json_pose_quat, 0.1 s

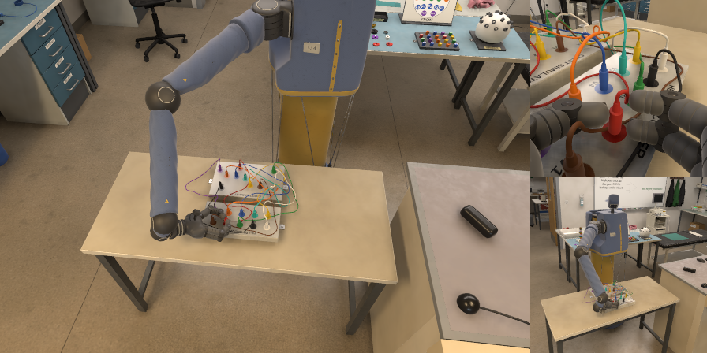R 724 -392 62, -38 87 -32, 91 40 0, 16, tips 0 -20 159, 15 18 160, -15 19 160. Base. Camera 1490 -229 1249, -64 -1 -77, -1 100 0
{"arm": {"position": [0.724, -0.392, 0.062], "rotation": [0.488, -0.443, -0.682, -0.318], "gripper": 0.016, "thumb": [0.000, -0.020, 0.159], "index": [0.015, 0.018, 0.160], "middle": [-0.015, 0.019, 0.160]}, "base": [0.000, 0.000, 0.000]}

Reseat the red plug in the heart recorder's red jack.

{"arm": {"position": [0.724, -0.391, 0.058], "thumb": [0.000, -0.021, 0.159], "index": [0.015, 0.019, 0.160]}}
